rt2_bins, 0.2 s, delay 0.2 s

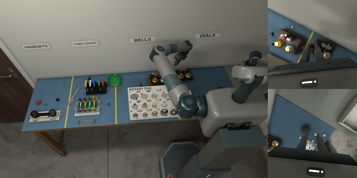R 457 -330 227, 0 0 -100, -93 -36 0, 36. L 721 119 171, 17 13 -98, 59 -81 -1, 21. Base. Camera -423 542 1421, 58 -1 -81, -5 -100 -2

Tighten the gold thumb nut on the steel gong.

0 128 128 128 128 128 128 183 133 107 111 128 129 111 255 128 128 128
